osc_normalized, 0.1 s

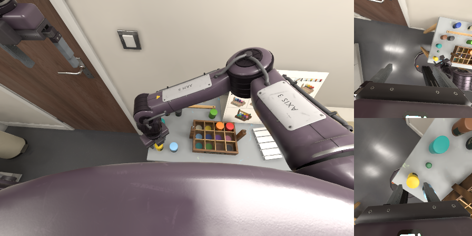R 326 93 89, 0 0 -100, 61 -79 0, 56. L 421 334 472, 0 0 -100, 0 -100 0, 110. Base. Head 0 62. Camera 120 3 728, 47 0 -88, 0 -100 0

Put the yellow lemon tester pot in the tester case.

[-0.001, -0.001, -0.066, 0.000, 0.000, 0.000, -0.02, 0.000, 0.000, 0.000, 0.000, 0.000, 0.000, -1.00, 0.000, 0.000, 0.000, 0.000, 0.000]
